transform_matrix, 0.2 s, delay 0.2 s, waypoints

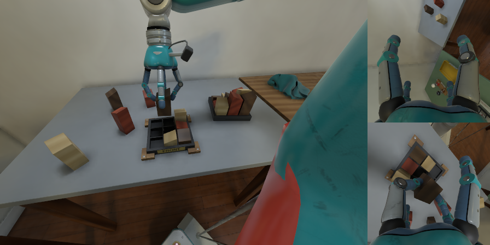R 393 -242 164, -22 21 -95, 65 76 2, 36, tips 0 -24 122, 76 0 122, 0 25 122, -76 0 121. L 264 404 393, 65 -55 -52, -75 -55 -36, 126, tips 0 73 123, 73 0 123, 0 -73 123, -73 0 123. Base. Head -46 43. Camera 134 -59 353, 51 -52 -68, -72 -70 0
right matrix: -0.732 0.646 -0.218 0.393 0.610 0.763 0.215 -0.242 0.305 0.024 -0.952 0.164; gripper: 0.036; thumb: 0.000 -0.024 0.122; index: 0.076 0.000 0.122; middle: 0.000 0.025 0.122; ring: -0.076 0.000 0.121
left matrix: 0.084 -0.752 0.654 0.264 -0.628 -0.549 -0.551 0.404 0.773 -0.365 -0.519 0.393; gripper: 0.126; thumb: 0.000 0.073 0.123; index: 0.073 0.000 0.123; middle: 0.000 -0.073 0.123; ring: -0.073 0.000 0.123
base: 0.000 0.000 0.000
head: -0.799 0.749

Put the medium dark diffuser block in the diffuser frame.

right matrix: -0.749 0.599 -0.284 0.388 0.558 0.801 0.218 -0.246 0.358 0.004 -0.934 0.152; gripper: 0.021; thumb: 0.000 -0.002 0.111; middle: 0.000 -0.007 0.104
left matrix: 0.088 -0.747 0.659 0.264 -0.628 -0.555 -0.545 0.404 0.773 -0.366 -0.518 0.393
head: -0.790 0.754
